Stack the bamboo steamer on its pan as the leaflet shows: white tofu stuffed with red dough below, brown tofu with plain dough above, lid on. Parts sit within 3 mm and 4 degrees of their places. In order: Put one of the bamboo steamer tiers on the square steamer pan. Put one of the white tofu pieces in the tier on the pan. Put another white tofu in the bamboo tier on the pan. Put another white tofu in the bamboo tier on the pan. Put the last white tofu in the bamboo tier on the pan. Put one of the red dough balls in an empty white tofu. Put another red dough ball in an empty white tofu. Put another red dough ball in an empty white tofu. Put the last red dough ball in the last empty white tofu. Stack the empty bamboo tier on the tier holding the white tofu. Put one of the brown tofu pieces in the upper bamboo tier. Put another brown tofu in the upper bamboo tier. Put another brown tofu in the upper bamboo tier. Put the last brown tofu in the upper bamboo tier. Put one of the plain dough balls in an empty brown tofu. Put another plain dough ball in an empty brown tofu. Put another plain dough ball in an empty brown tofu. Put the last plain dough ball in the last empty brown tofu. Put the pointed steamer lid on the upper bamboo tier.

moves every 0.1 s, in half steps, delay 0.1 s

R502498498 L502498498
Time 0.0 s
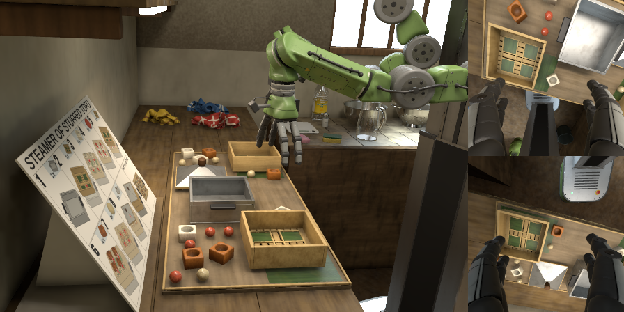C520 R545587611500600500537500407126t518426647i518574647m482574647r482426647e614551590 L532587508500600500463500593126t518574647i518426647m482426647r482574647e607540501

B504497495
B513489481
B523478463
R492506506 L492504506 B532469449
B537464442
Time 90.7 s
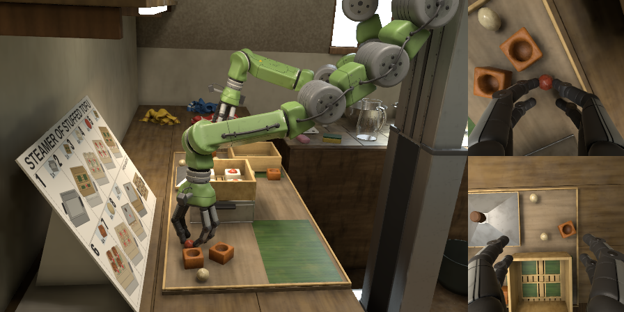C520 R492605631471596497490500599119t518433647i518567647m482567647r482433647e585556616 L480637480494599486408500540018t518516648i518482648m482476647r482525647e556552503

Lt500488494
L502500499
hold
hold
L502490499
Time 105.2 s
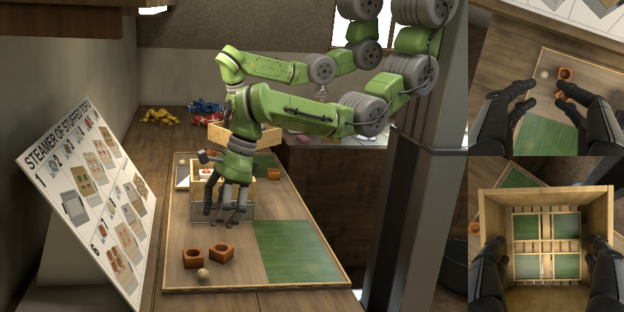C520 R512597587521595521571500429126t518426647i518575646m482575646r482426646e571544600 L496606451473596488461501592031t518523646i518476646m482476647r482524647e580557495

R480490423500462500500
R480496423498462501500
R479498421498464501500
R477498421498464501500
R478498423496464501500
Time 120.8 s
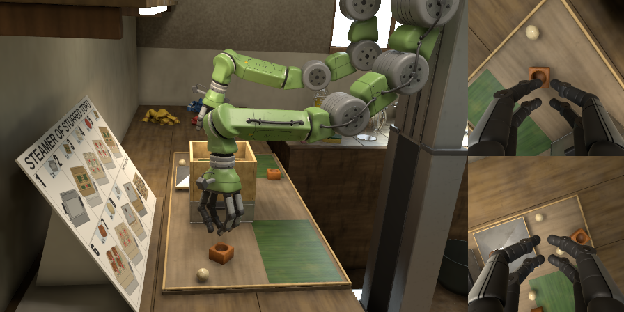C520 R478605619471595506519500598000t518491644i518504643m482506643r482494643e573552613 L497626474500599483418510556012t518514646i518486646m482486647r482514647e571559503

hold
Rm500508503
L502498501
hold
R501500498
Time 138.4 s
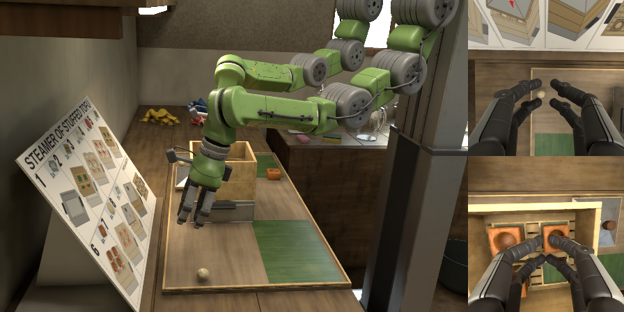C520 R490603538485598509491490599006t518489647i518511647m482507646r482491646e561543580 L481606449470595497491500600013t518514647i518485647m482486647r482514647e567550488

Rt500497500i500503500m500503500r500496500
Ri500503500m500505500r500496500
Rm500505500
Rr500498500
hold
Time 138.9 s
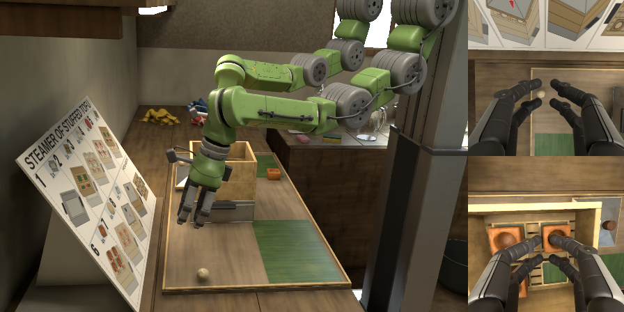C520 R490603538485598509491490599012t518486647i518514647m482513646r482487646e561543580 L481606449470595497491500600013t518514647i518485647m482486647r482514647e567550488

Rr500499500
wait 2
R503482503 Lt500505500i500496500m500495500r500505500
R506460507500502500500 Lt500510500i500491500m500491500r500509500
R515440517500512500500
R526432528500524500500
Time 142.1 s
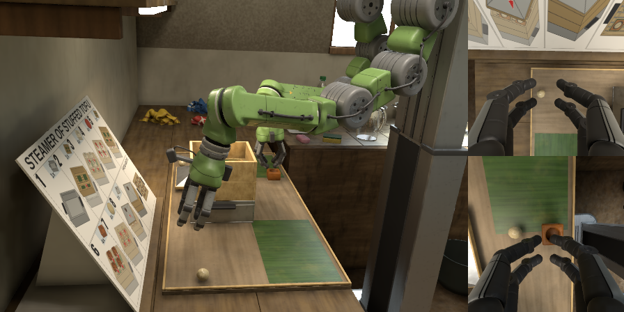C520 R537626592509598515599490507012t518486647i518514647m482514646r482486647e603565612 L481606449470595497491500600031t518524647i518476647m482477647r482523647e567550488

hold
hold
hold
R502500499 L503496503
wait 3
R501522502
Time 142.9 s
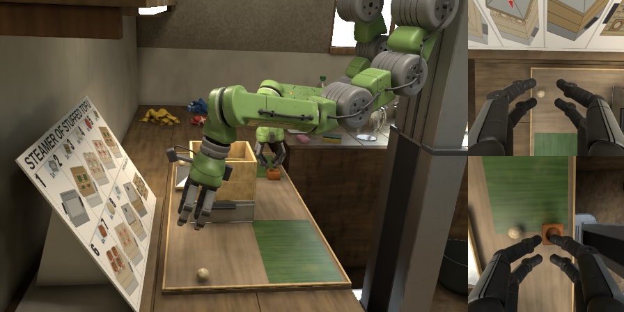C520 R537626592509598515599490507012t518486647i518514647m482514646r482486647e603565612 L481606450470595497491500600031t518524647i518476647m482477647r482523647e567550489

R501544502
R501546502
R502536501
R502520501501500502500
hold
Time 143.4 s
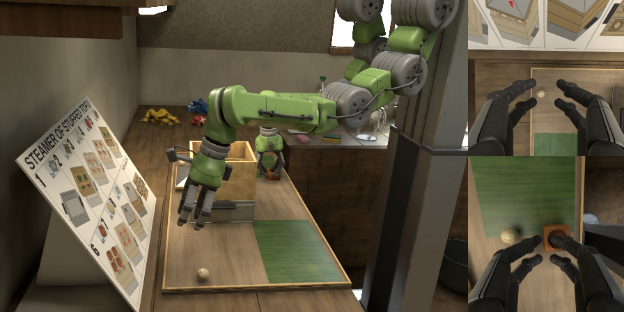C520 R537636592509598516599489507012t518486647i518514647m482514646r482486647e603568612 L481606450470595497491500600031t518524647i518476647m482477647r482523647e567550489

hold
Rt500503500i500496500m500498501r500503500
Rt500506500i500494500m500496501r500505500
hold
Rt500506500i500494500m500494500r500505500
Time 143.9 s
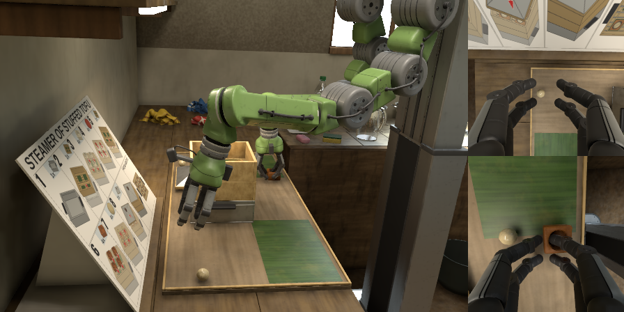C520 R537636592509598516599490507005t518490647i518511647m482512647r482489647e603568612 L481606450470595497491500600031t518524647i518476647m482477647r482523647e567550489

Rt500500499i500498499m500494499r500505500
Rm500494499r500505500
Rt500505498i500493497m500496498r500503498
Ri500494498r500502498
R500496500
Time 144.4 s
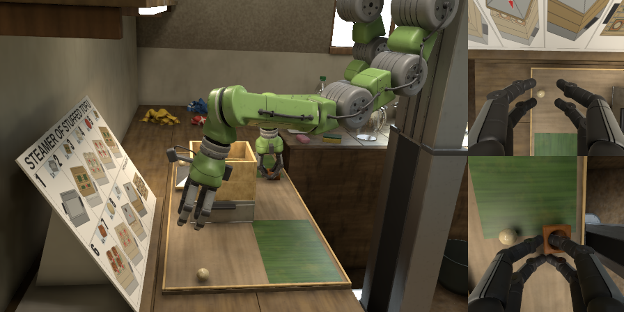C520 R537636592509598516599490507003t518491647i518510647m482506646r482493646e603568612 L481606450470595497491500600031t518524647i518476647m482477647r482523647e567550489

R500488500i500494498m500498499
R499476498
R493460489
R484446477
R476432463
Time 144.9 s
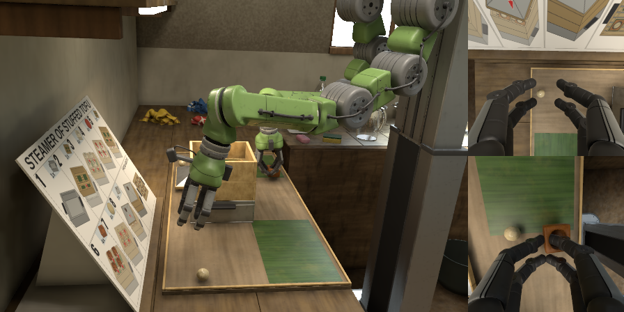C520 R536630590508598516599490507003t518492647i518510648m482506646r482493646e601566611 L481606450470595497491500600031t518524647i518476647m482477647r482523647e567550489

R469424452
R467420451499498498500
R466418449
R466418449e446446467 Le498502501
R465418451
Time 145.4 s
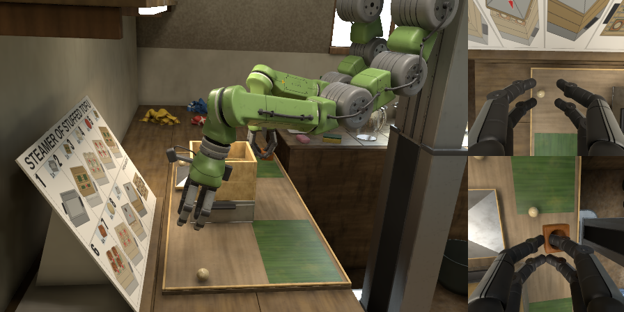C520 R526606576509598516599490508002t518492647i518510648m482506646r482493646e587556603 L481606449470595497490500600031t518524647i518476647m482477647r482523647e567550489

R466418449
R466422447500498500500 L503500503
R460432440
R454448433
R447468425498498501500
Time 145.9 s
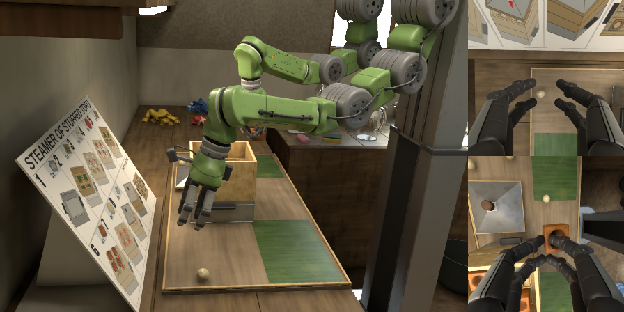C520 R516589561509598516599490509002t518492647i518510648m482506646r482493646e572541591 L481606450470595497491500600031t518524647i518476647m482477647r482523647e567551489

R444488421
R447502425
R454514433
R469536452499498502500
R483556473
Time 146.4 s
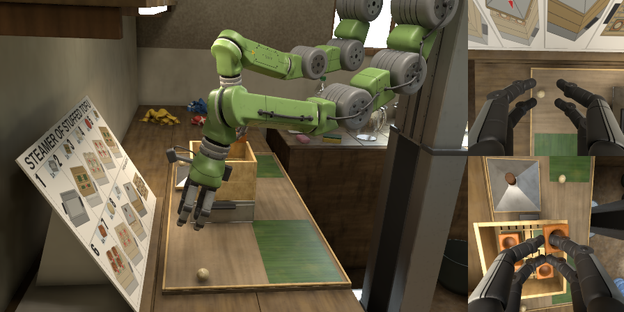C520 R501588541510598517599489510002t518492647i518510648m482506646r482493646e556538576 L481606449470595497490500600031t518524647i518476647m482477647r482523647e567551489

R493558489497500503500
R500546500
R503528505
hold
hold
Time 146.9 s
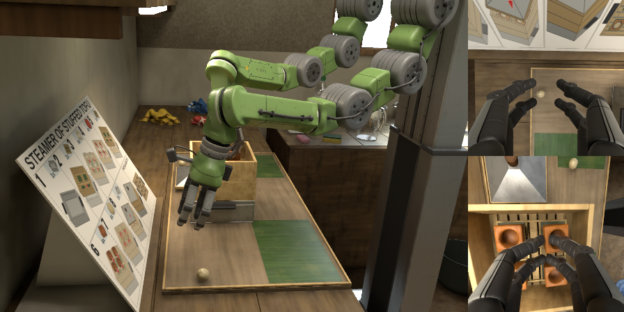C520 R500600538509598516599489510002t518492647i518510648m482506646r482493646e556544576 L481606450470595497491500600031t518524647i518476647m482477647r482523647e567551489

hold
R501502504498506501500
R500504506496512499500
R500506508
R502508506
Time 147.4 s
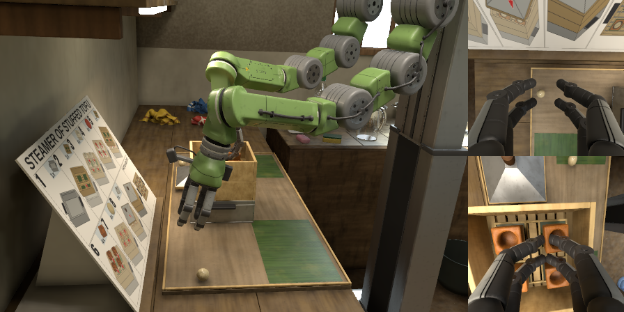C520 R500601539510599514599489505002t518492647i518510648m482506646r482493646e556545577 L481606450470595497491500600031t518524647i518476647m482477647r482523647e567551489

R501508502
R500506500
R501504502
hold
hold
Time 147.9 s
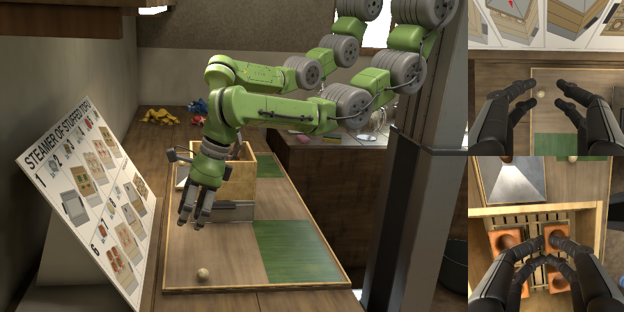C520 R499603539510599514599489505002t518492647i518510648m482506646r482493646e555545576 L481606450470595497491500600031t518524647i518476647m482477647r482523647e567551489

hold
hold
R503498503
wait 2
R503500503t500502500i500497499m500499500r500501500
Rt500499500i500499500m500499500r500501500
Ri500501500m500501500r500499500
Rt500498500i500502500m500502500r500498500
Rt500498500i500503500m500503500r500497500
Rt500497500i500503500m500503500r500497500
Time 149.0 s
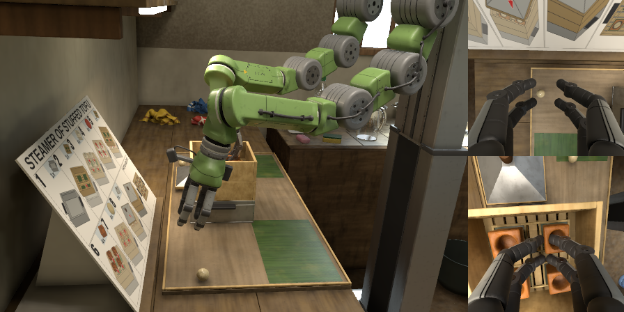C520 R499603539510599514599489505006t518490647i518512648m482508646r482491646e555545577 L481606450470595497491500600031t518524647i518476647m482477647r482523647e567551489

Rt500495499i500504499m500506500r500495500
Rt500496499i500502499
hold
hold
hold
Rt500501500
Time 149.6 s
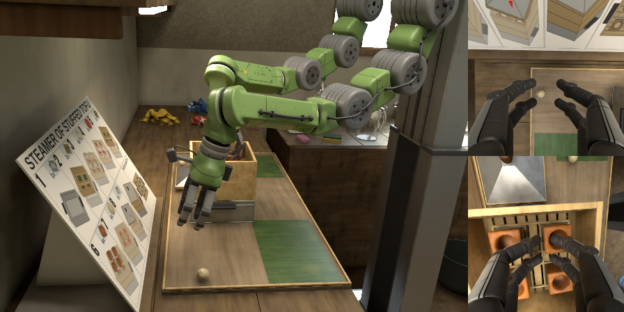C520 R499603539510599514599489505013t518486646i518515647m482514646r482486646e555545577 L481606450470595497491500600031t518524647i518476647m482477647r482523647e567551489

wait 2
R503482503t500494500i500506500m500507500r500494500
R503462503t500490500i500509500m500510500r500491500
R505438511501502502500
R509422520m500505500
R519424543501504502500
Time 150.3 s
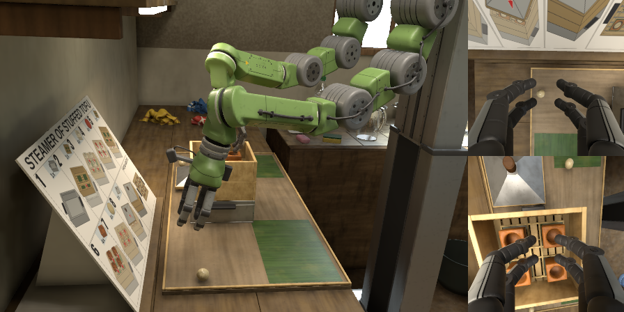C520 R500589542508599513600491504031t518476646i518523647m482523646r482477646e556541578 L481606449470595497491500600031t518524647i518476647m482477647r482523647e567551489

R527436565501508502500r500499500
R536460584502510501500
R539484593503510503500
R538510591503508503500
R535532586502508501500
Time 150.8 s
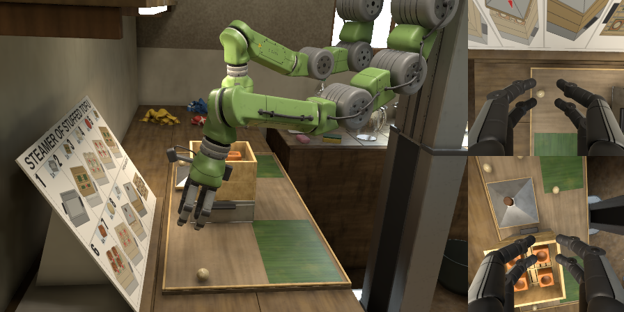C520 R508583562505599513600495497032t518476646i518524647m482524646r482477646e570540592 L481606450470595497491500600031t518524647i518476647m482477647r482523647e567551489

R530556575502508501500
R527574565504508501500
R526580559504506501500
R523582558503506503500
R523584556501506504500
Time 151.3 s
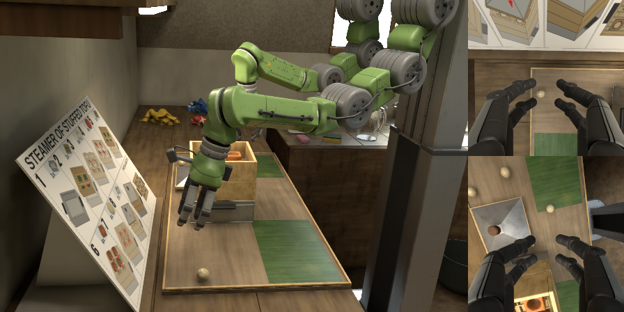C520 R515602579504599514599498490032t518476646i518524647m482524646r482477646e582556602 L481606450470595497491500600031t518524647i518476647m482477647r482523647e567550489

R524586552501506502500
R523584548501504502500
R520578544501504504500
R515562535501504504500
R510544522
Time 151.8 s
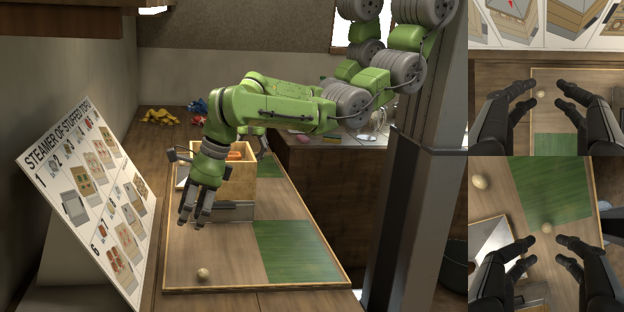C520 R520625592503599515599500485032t518476646i518524647m482524646r482477646e591567608 L481606450470595497491500600031t518524647i518476647m482477647r482523647e567551489

R507522511
hold
R502498501
hold
R501502502
R501524502
